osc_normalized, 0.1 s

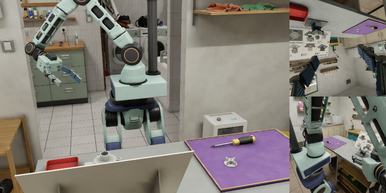R 175 -318 276, 73 55 -40, -64 76 -12, 99. Base. Camera 1452 -251 636, -92 20 -34, 22 97 -2

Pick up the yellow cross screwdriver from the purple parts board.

[0.079, 0.046, -0.028, -0.040, 0.008, 0.137, -0.37, 0.000, 0.000, 0.000]
